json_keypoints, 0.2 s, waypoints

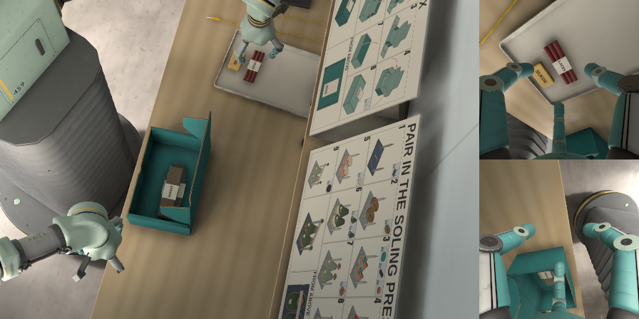R 456 -214 131, 0 1 -100, -93 37 0, 74, tips 0 -45 147, 39 23 147, -39 23 146. L 446 455 95, -1 0 -100, 97 24 -1, 78, tips 0 47 147, 41 -23 147, -41 -23 147. Base. Camera 842 -336 1593, -16 31 -94, 84 54 4
{"right": {"points": [455.9, -216.2, 251.0, 500.4, -231.8, 130.9, 412.5, -197.1, 131.0], "thumb": [0.0, -45.1, 146.9], "index": [39.1, 22.6, 146.7], "middle": [-39.3, 22.7, 146.3]}, "left": {"points": [446.3, 455.4, 214.8, 493.3, 466.8, 94.5, 397.9, 443.2, 95.1], "thumb": [0.0, 47.3, 146.5], "index": [40.9, -23.5, 146.8], "middle": [-40.7, -23.4, 146.8]}, "base": [0.0, 0.0, 0.000]}

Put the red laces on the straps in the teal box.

{"right": {"points": [455.8, -216.2, 251.4, 500.0, -231.8, 131.3, 412.7, -197.3, 131.4], "thumb": [0.0, -45.0, 146.9], "index": [39.7, 23.0, 146.4], "middle": [-39.5, 23.1, 146.4]}, "left": {"points": [446.9, 455.8, 206.8, 494.7, 467.7, 86.8, 399.1, 444.0, 86.8], "thumb": [0.0, 47.5, 146.5], "index": [40.7, -23.5, 146.8], "middle": [-40.5, -23.5, 146.8]}}
